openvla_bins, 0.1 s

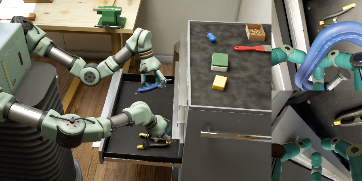R 134 192 1421, 49 44 75, -46 -59 66, 19, tips 0 -18 147, 15 8 147, -15 8 147. L 96 -9 1495, 30 92 26, -95 32 -2, 10, tips 0 8 132, 22 -13 130, -6 0 132. Camera 1774, -1 -78 -63

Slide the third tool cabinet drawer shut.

129 128 128 128 128 128 37 128 128 128 128 128 128 128 128 128 128 128 128 128 128 128 0 128 128 128 128 128 128 128 128 128
